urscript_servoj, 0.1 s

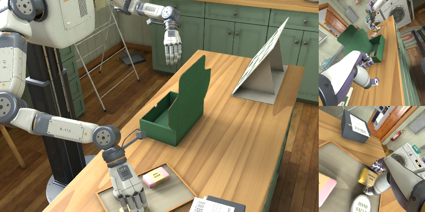R joints 23 42 -31 79 13 -57 59, 610 -431 837, 7 -4 -100, 84 -53 8, 66, tips 15 6 125, 21 87 126, 4 88 126, -12 88 122, -27 88 109. L joints -20 56 8 118 94 -59 -56, 385 286 954, 10 -20 -98, -43 87 -22, 48, tips 15 -15 124, 21 -78 125, 4 -78 125, -12 -79 121, -27 -81 109. Torso joints 802. Base. Camera 996 -985 1624, -39 74 -55, 89 45 -3
servoj([0.4083, 0.7319, -0.5381, 1.3749, 0.2215, -0.9985, 1.0225]) # right
rq_move(79) # right
set_thumb([0.015, 0.006, 0.125]) # right
set_index([0.021, 0.087, 0.126]) # right
set_middle([0.004, 0.088, 0.126]) # right
set_ring([-0.012, 0.088, 0.122]) # right
set_little([-0.027, 0.088, 0.109]) # right
servoj([-0.3475, 0.9754, 0.1398, 2.0545, 1.6412, -1.0348, -0.9697]) # left
rq_move(128) # left
set_thumb([0.015, -0.015, 0.124]) # left
set_index([0.021, -0.078, 0.125]) # left
set_middle([0.004, -0.078, 0.125]) # left
set_ring([-0.012, -0.079, 0.121]) # left
set_little([-0.027, -0.081, 0.109]) # left
set_torso([0.802])
set_base([0.000, 0.000, 0.0000])

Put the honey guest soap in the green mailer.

servoj([0.4071, 0.7150, -0.5479, 1.3372, 0.2030, -0.9669, 1.0325]) # right
rq_move(78) # right
set_little([-0.027, 0.090, 0.109]) # right
servoj([-0.3467, 0.9745, 0.1389, 2.0530, 1.6415, -1.0349, -0.9709]) # left
rq_move(129) # left
set_middle([0.004, -0.077, 0.125]) # left
set_base([0.000, 0.000, -0.0003])
